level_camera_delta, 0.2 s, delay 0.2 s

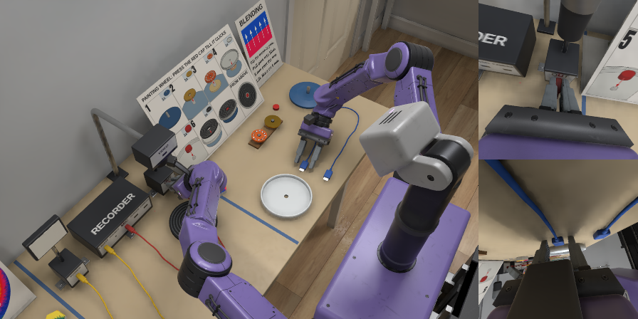R 177 1153 898, -34 71 -62, 87 0 -48, 39. L -223 1124 798, -58 70 42, 59 0 81, 12. Base. Camera 1172, -2 78 62, 100 2 0

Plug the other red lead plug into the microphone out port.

R501501500500500500461 L501500499500500500488
